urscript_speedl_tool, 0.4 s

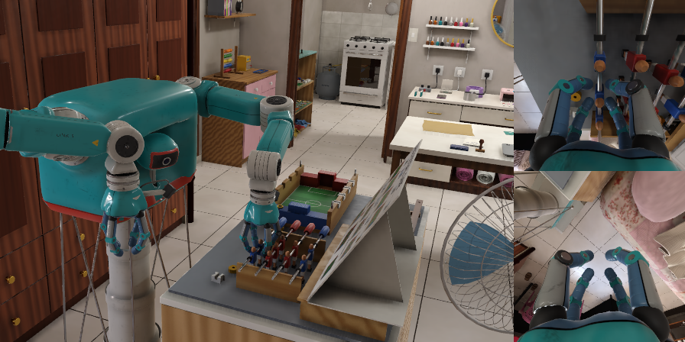R -237 494 931, 0 100 -1, -38 -1 -92, 27, tips 0 -20 123, 21 0 123, 0 20 123, -21 0 123. L 33 607 1161, 0 100 1, 92 0 39, 29, tips 0 21 124, 21 0 123, 0 -21 123, -21 0 123. Base. Camera 675, 1 33 94, 100 -4 0

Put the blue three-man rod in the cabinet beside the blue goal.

speedl(in_tool([0.000, 0.000, 0.000, 0.00, 0.00, 0.00]), a=5) # right
rq_move(200) # right
set_thumb([0.000, 0.000, 0.000]) # right
set_index([0.000, 0.000, 0.000]) # right
set_middle([0.000, 0.000, 0.000]) # right
set_ring([0.000, 0.000, 0.000]) # right
speedl(in_tool([0.000, 0.000, 0.000, 0.00, 0.00, 0.00]), a=5) # left
rq_move(250) # left
set_thumb([0.000, -0.015, 0.000]) # left
set_index([-0.012, 0.000, 0.000]) # left
set_middle([0.000, 0.011, 0.000]) # left
set_ring([0.014, 0.000, 0.000]) # left
set_base([0.000, 0.000, 0.000])
